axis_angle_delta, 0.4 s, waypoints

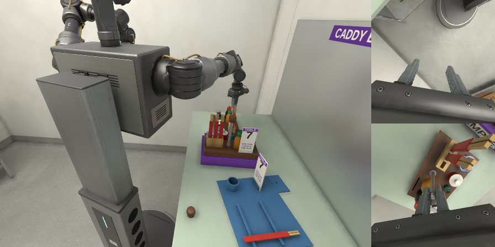R 687 -340 1002, 0 0 -100, -89 46 0, 13. L 409 238 1220, 0 0 -100, -86 51 0, 60. Base. Camera -428 -483 1507, 78 35 -51, 41 -91 0

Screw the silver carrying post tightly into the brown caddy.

right position: 0.1 0.0 0.0; rotation: -0.01 0.01 -1.00 52.6; gripper: 0.0
left position: 0.0 0.0 0.0
base: 0.0 0.0 0.0
